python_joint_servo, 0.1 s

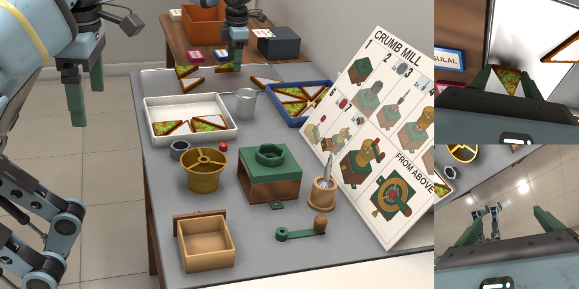R joints 155 67 -81 121 -57 115 -118, 354 -319 235, 0 0 -100, 0 -100 0, 110. L joints 134 45 -104 75 99 -87 42, 613 343 33, 0 0 -100, 23 -97 0, 63. Torso joints 328. Base. Camera 552 -973 580, 1 84 -54, 100 1 4
right.servo_j([2.700, 1.177, -1.414, 2.114, -0.992, 2.009, -2.054])
right.gripper.move(0.110)
left.servo_j([2.331, 0.781, -1.808, 1.303, 1.735, -1.515, 0.738])
left.gripper.move(0.063)
torso.move(0.328)
base.move(0.000, 0.000, 0.000)

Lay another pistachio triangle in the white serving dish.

left.servo_j([2.377, 0.770, -1.801, 1.303, 1.757, -1.560, 0.748])
left.gripper.move(0.061)
